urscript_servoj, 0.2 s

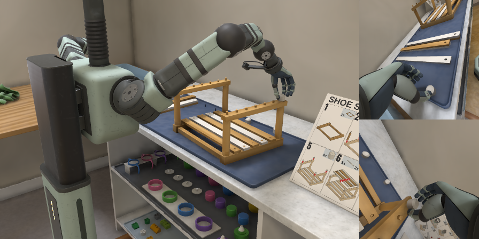R joints 135 33 44 85 52 -6 -48, 619 -277 208, 3 -17 -98, 100 9 2, 30, tips 13 18 104, 18 60 105, 3 61 106, -11 61 102. L joints 149 74 6 62 52 -61 -126, 380 548 65, -16 -22 -96, -81 58 0, 38, tips 13 -14 104, 18 -65 105, 3 -65 105, -10 -65 102. Torso joints 675. Base. Camera -428 -1072 634, 55 75 -38, 80 -60 -2
servoj([2.3624, 0.5799, 0.7712, 1.4802, 0.9090, -0.1000, -0.8337]) # right
rq_move(160) # right
set_thumb([0.013, 0.018, 0.104]) # right
set_index([0.018, 0.060, 0.105]) # right
set_middle([0.003, 0.061, 0.106]) # right
set_ring([-0.011, 0.061, 0.102]) # right
servoj([2.6013, 1.2994, 0.0978, 1.0759, 0.9146, -1.0706, -2.1919]) # left
rq_move(135) # left
set_thumb([0.013, -0.014, 0.104]) # left
set_index([0.018, -0.065, 0.105]) # left
set_middle([0.003, -0.065, 0.105]) # left
set_ring([-0.010, -0.065, 0.102]) # left
set_torso([0.675])
set_base([0.000, 0.000, 0.0000])

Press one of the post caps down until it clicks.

servoj([2.3704, 0.5542, 0.7710, 1.4271, 0.9182, -0.1417, -0.8522]) # right
rq_move(159) # right
set_middle([0.003, 0.061, 0.105]) # right
servoj([2.5991, 1.2989, 0.0987, 1.0754, 0.9129, -1.0714, -2.1907]) # left
rq_move(134) # left
set_base([0.000, 0.000, 0.0003])
